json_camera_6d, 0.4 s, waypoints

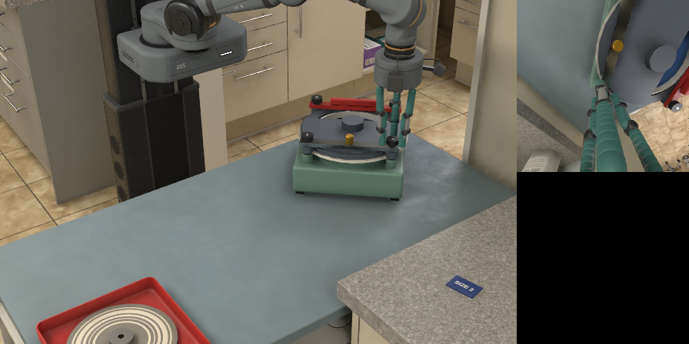R 297 -77 1697, 2 85 53, -73 -35 59, 34. Base. Camera 993, -3 -85 -53
{"arm": {"position": [0.297, -0.077, 1.697], "rotation": [-0.688, 0.400, -0.606, -0.725, -0.350, 0.593], "gripper": 0.034}, "base": [0.000, 0.000, 0.000]}

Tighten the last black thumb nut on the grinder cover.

{"arm": {"position": [0.297, -0.077, 1.697], "rotation": [0.216, 0.515, -0.829, -0.976, 0.135, -0.171], "gripper": 0.034}, "base": [0.000, 0.000, 0.000]}
